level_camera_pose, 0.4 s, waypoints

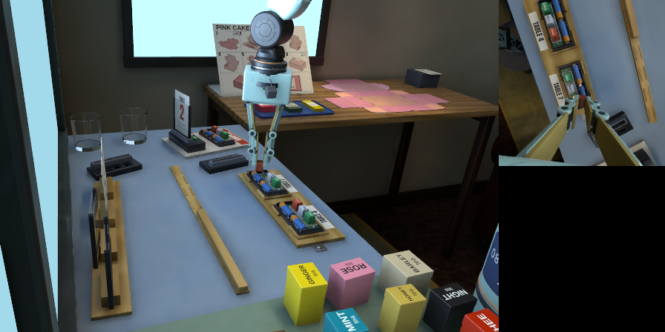R 61 460 1090, -1 100 0, -100 -1 5, 15. Base. Camera 1402, 3 41 91, 100 -7 0
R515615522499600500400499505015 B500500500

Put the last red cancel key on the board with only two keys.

R520616523500600500406500465013
